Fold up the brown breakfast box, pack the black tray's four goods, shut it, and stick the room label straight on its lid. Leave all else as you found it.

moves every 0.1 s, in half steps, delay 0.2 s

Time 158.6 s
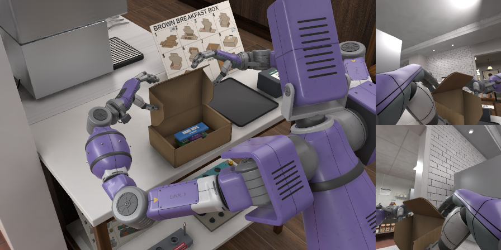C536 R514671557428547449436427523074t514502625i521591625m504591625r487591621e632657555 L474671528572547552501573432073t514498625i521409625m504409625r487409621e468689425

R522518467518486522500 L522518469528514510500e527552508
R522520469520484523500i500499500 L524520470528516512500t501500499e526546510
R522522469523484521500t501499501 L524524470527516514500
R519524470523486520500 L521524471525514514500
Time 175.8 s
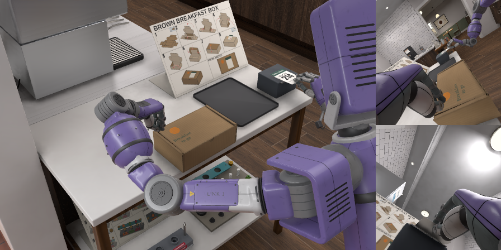C536 R606704599437511577493401508000t515544623i521552625m505552626r488544620e682673534 L477690508520595524438531428000t514458622i522449625m504450625r487449622e488678425

R459406505e509472496
R425424508e476478520
R402456485498500499500
R396482455497500497500
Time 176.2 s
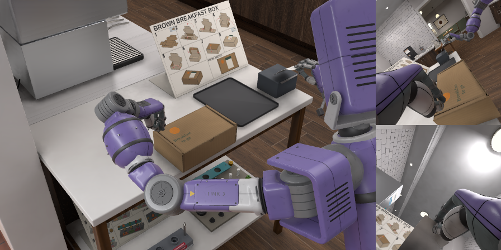C536 R601687598437511577493401508000t515544623i521553625m503552626r489543618e689667530 L477689508520595524438531428000t514458623i522449625m504450625r487449622e488678425

R397494436497500497500
R395496431495498496500e435506534
R394496435495498496500e424504535
R394496435495500495500e416506533
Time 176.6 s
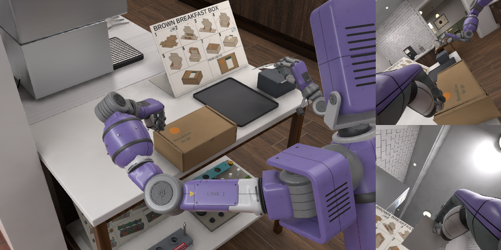C536 R580683589437514577492401511000t515544623i521553625m503552626r489543618e679667537 L477690508520595524438531428000t514458623i522449626m504450625r487449622e488678425

R394496433e407508530
R396496434497498497500e404512523 L503500503
R398498432495498495500e402510516 L514506516
R400498428496498493500e395506510 L526510534
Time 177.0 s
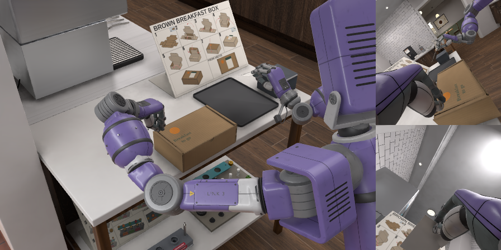C536 R557682575438518576489402513000t515544623i521553625m503552626r489543618e661669544 L477690508520595524438531428000t514458623i522449626m504450625r487449622e488678425

R412498421497498489500e406506503 L532512542
R419498411498496485500t506536478i498475486m502484490r500501500e410508496 L532510540
R421500403499496483500e405504490 L520506524
R423500404500496485500e402500485
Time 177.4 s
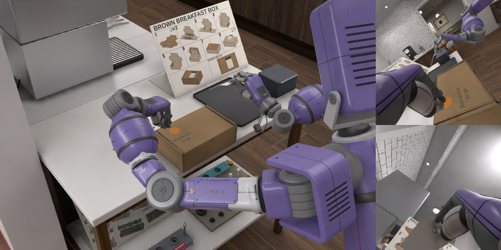C536 R537682559438524575482403516000t515544623i521553625m503552626r489543618e640670546 L483692515520595524438531428000t514458623i522449626m504450625r487449622e489679429

R425500402501498488500e399506476
R430502402500498492500e401512468
R445502414e416514466
R461502433e438514470
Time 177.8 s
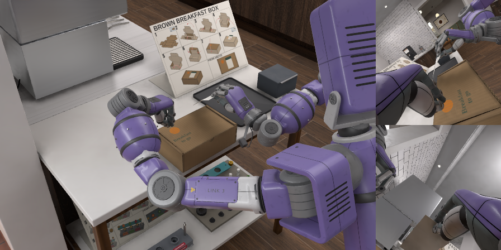C536 R521682538439530573472405515000t515544623i521553625m503552626r489544618e619672542 L484692517520595524438531428000t514458623i522449626m504450625r487449622e489679431

R479502463
hold
R500500500
hold
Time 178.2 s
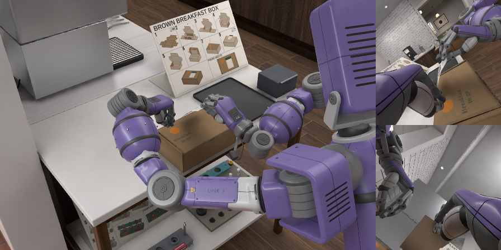C536 R513683526439531573471406516000t515544623i521553625m503552626r489544618e605674536 L484692517520595524438531428000t514458623i522449626m504450625r487449622e489679430

hold
R496512499496500501500e503522497
R494524498489500501500e506542493
R500536494483500493500
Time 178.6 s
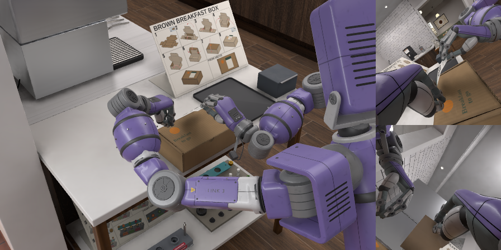C536 R513683526439531573471406516000t515544623i521553625m503552626r489544618e605674536 L484692517520595524438531428000t514458623i522449626m504450625r487449622e489679430

R507538490477500485500 L503500503
R512538487474500480500 L512504516
R511536489473500478500 L522508531
R508528492476500481500e504500501 L527510539
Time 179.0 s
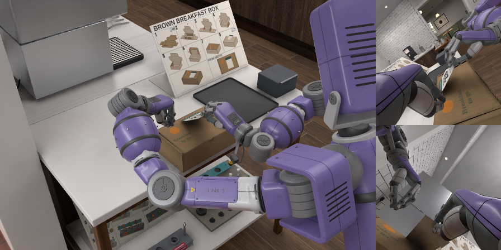C536 R514691524442545568465411529000t515544623i521553625m503552626r489544618e606681535 L485692518520595524438531428000t514458623i522449626m504450625r487449622e489680431

R503518497483500485500t505535479m502483490r499501501 L525510536
R501508498 L517506521
R501504498497500497500 L506504508
Rr500499500
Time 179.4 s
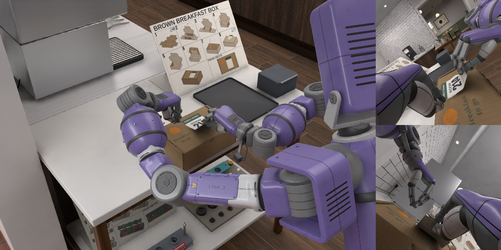C536 R515696523448561560455421541000t515544623i521553625m504552626r489544619e607682535 L490694525520595524438531428000t514458623i522449626m504450625r487449622e491680436

R500502500 L500500500
Rm502483489r501498499 L502500501
L520506518
L543514539
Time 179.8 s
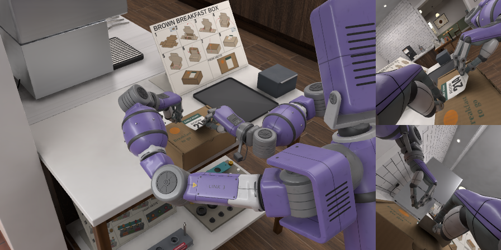C536 R516697522448562560454421542000t515544623i521553625m504552626r488544620e607682535 L490694526520595524438531428000t514458623i522449626m504450625r487449622e491681436

L555518549
L550518543
L535522531
L519524516
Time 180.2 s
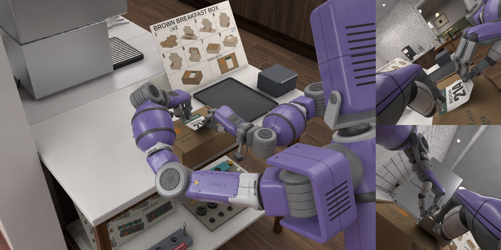C536 R516697522448562560454421542000t515544623i521553625m503551625r489544619e607682535 L499697533520595524438531428000t514458623i522449626m504450625r487449622e493683440

L507524506
L501520502
L500518500t502488495i500508497m500504498
L499518502498500499500t504474486i499517491m500509495
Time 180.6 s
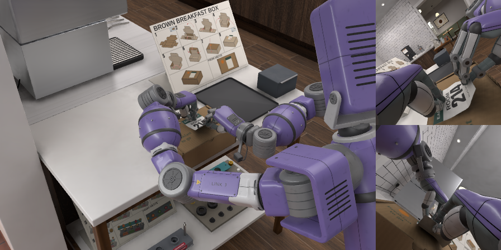C536 R516697522449562560454421542000t515544623i521553625m503551625r489544619e607682535 L502701536520595524438531428000t514457622i522449626m504450625r487449622e495685443

L501516502t506465477i497524487m501513493
Rt504530483i498478488m502485491r500498499 Li499524486
R498500501t501513495i499490496m501493497r500499500 Lm502511495
R497498503t500499500i500501500m500501500r500501500 Lt508467479
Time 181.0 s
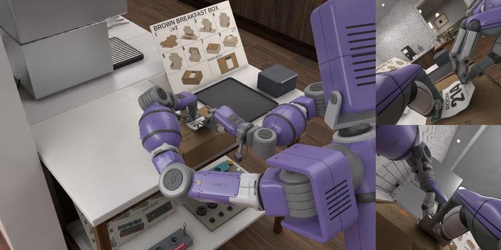C536 R516697522448561560454421541000t515544623i521553625m503551625r489544619e607682535 L503702536520595525439532428000t512453620i518449625m503451623r487449622e496686443

R496494505t500499500 Li499523487
R496492505t500499500i500502500m500502500r500502500 Lm500512494
R501494498t500498500i500502500m500502500r500503500 Lt507467479i498524487
R509498490t500496500i500504500m500505500r500506500 Lt508466479
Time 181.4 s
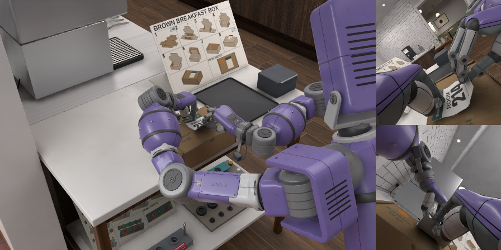C536 R515696523449562560454421542000t515541623i521555625m503553626r489545619e607682535 L502701537520595525439532428000t514452620i521450625m506450624r487449622e495686443

R513502485t500491501i500506500m500508500r500512501 Lt507469480i498522488m502511495
R516500480t499491500 Lt506476485i499517491m501508496
R519498478t500495500r499509502 Lt504484490i500512495m502506498
R517494482t500499500r499505501e498496501 Lt503492495i501507498m502503500
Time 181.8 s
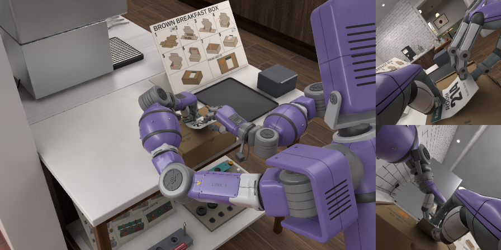C536 R517696520449562560454421542010t515535624i521560625m503560626r489555620e607683535 L503702536520595525438532428000t512450620i521452624m502451623r487449622e496686443

R523480498t500495500i500506500m501506499r499509501e509484511 Lt501501499i500501500m501501501
R533462517t500489500i500512500m501511499r500511500e529476523 Lt499512504i498494502m500499502
R545464556498500501500t500484500i500516500m500516500r500515500e569474536 Lt498510504i499496501e497496497
R554482590497500503500t500483500i500517500m500517500r500516500e603478541 L499512498t498509503
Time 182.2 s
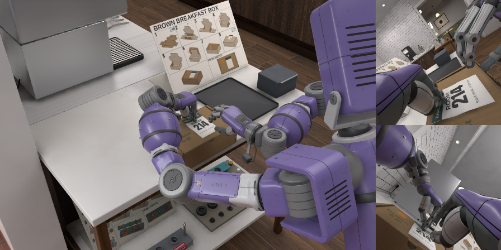C536 R522692518448561560454421541021t515529624i521565625m504565625r488565622e608682535 L503701537520595525439532428000t514448618i524453625m503451624r487449622e496686443

R559492608496500505500t500488500m500512500r500513500e626480539 L502502492i501497501
R561494610495498505500e632482526 L510488486t498509502
R561490608495494503500e635472515 L520484474i502496501
R564488607494490500500e638464503 L526488466t497509502m500498501
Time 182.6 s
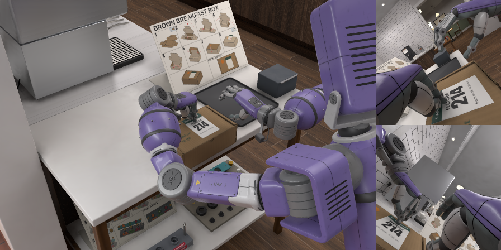C536 R533688536447562558456421543057t515511624i521583625m504584625r488583622e627677543 L503701536520595524439531428000t514449618i523452625m503452624r487449622e495685442

R566486608495488496500e637458493 L526504468t497509502
R566484606495484495500e628460480 L519514478i502495502
R558486589495486495500e602470477 L510520488t496509502
R542488566495488496500e564478480 L503516497i503494502
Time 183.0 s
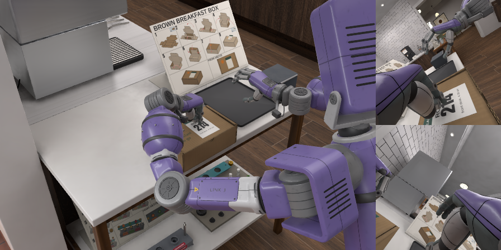C536 R547686559444564552452423543060t515509624i521584625m504584625r488584621e655670545 L508700530520595524439531427000t514451617i524453625m503452624r487449622e493686436

R523494537 L504500493
L511486484
R499500502 L520482474i500499500
L526490468i499501500m500498501
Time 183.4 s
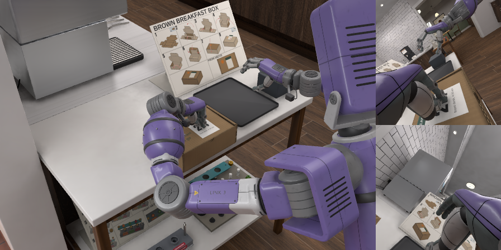C536 R554684571442567546447426541060t515509624i521584625m504584625r488584621e671665541 L510701528520595524439531427000t514453617i526448626m503452624r487449622e493688433

L525504470i498501500
L519514478t499490496i497508497m501504498
L509520490t502474487i496518492m501509495
L503520497t504467480i496521489m501512493
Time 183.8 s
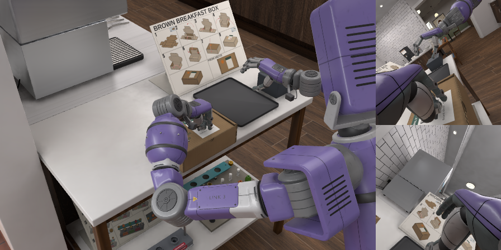C536 R554684571442567546447426541060t515509624i521584625m504584625r488584621e671665541 L515700522520595524439531427000t511458619i525449626m503450626r487449622e492689427

L500514500t503476486i501511494m502510494
L502510501t503484490i503501499m500510495
L504486499t502494496i503494503m495504498r500494501
L499458496t500518503i504474508m499485501r499480502
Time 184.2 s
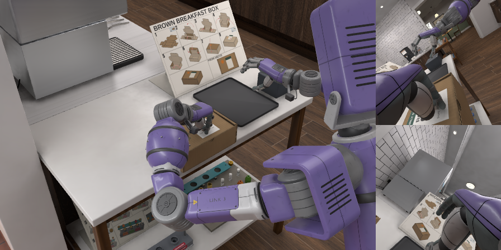C536 R554684570442567546447426541060t515509624i521584625m504584625r488584621e671665541 L515702521520595525439532428000t509451617i519463620m506446626r487449622e492690425

L472446475t498538505i503457507m499474500r500470500
L433454450t502538505i500462503m500472500r501478499
L406466434t503527503m501483499
L399472430t503512501i498491498r500494499e486470453
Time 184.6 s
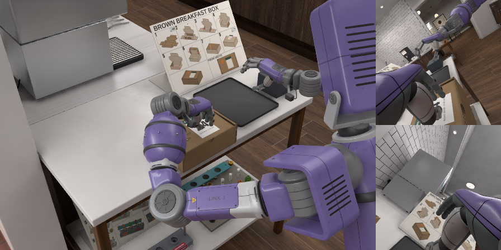C536 R554684571442567546448426542060t515509624i521584625m504584625r488584621e671665541 L512694517520595524439531427032t508475621i525430628m503427627r487425623e490687425

L398474432t502504501e487468457
L400472433t502500501
L397474430t502499501i499500500m500500499
L399474430i499500500
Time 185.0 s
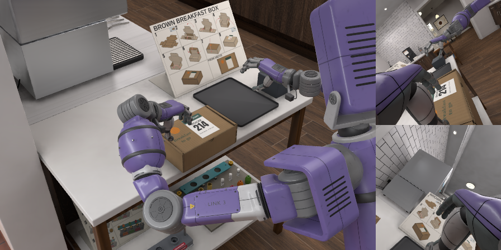C536 R554684571442567546447426541060t515509624i521584625m504584625r488584621e671665541 L490688503520595524439531428062t512492622i522415626m504416626r487416622e488681415

L415478441t501499501
L437484458
L465492478
Lt502499500
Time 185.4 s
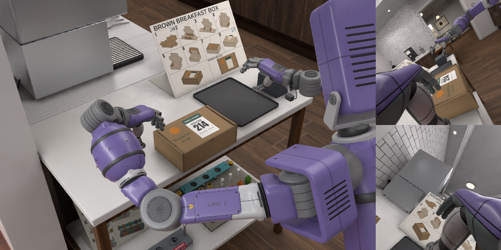C536 R554684571442567546447426541060t515509624i521584625m504584625r488584621e671665541 L471683490520595525439532428061t513492624i521415626m504416625r487416621e486676412

L498500501
Lt501500500
L500500500
hold
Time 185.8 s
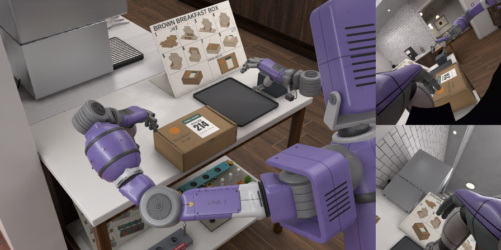C536 R554684571442567546447426541060t515509624i521584625m504584625r488584621e671665541 L468682488520595524439531428060t515490624i521415626m504416625r487416621e486674413

hold
hold
hold
hold
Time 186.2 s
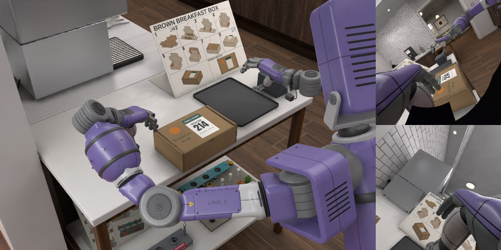C536 R554684571442567546447426541060t515509624i521584625m504584625r488584621e671665541 L468682488520595524439531428060t515491624i521415626m504416625r487416621e486674413

hold
hold
hold
hold
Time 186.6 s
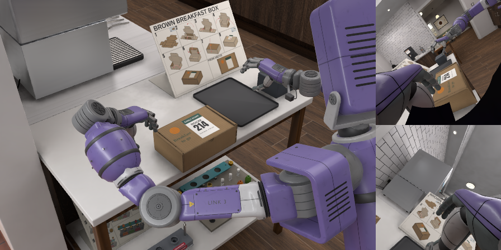C536 R554684571442567546447426541060t515509624i521584625m504584625r488584621e671665541 L468682488520595524439531427060t515491624i521415626m504416625r487416621e486674413

done
